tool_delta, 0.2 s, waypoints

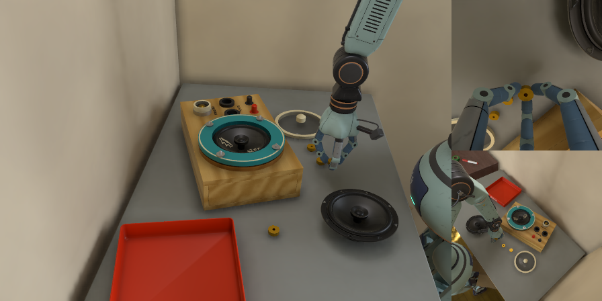R 267 630 853, 0 100 0, -93 0 -36, 18, tips 0 -18 146, 13 9 146, -15 9 146. Base. Camera 688, 0 58 82, 100 -1 0

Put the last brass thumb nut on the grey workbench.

R501499526500500534485t500510495i490492494m509494495 B500500500
